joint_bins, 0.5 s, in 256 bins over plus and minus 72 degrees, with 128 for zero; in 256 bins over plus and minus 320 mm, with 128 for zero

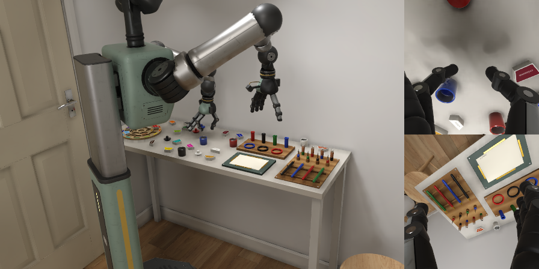R joints 125 28 -124 106 -66 25 74, 523 -155 274, 0 0 -100, 0 100 0, 126, tips 0 -75 145, 23 74 147, 0 74 147, -23 74 147. L joints 87 50 -109 95 -74 -5 -54, 504 340 58, -5 8 -100, 99 -15 -6, 40, tips 0 30 145, 23 -101 131, 0 -28 147, -23 -102 129. Torso joints 760. Base. Camera -399 -1347 797, 43 82 -38, 88 -48 -6

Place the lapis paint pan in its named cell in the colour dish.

128 128 128 128 128 128 128 255 128 128 128 128 128 128 128 128 128 128 128 128 129 81 117 81 131 139 127 79 128 128 128 128 128 128 128 128 128 128 128 128 128 128 128 128
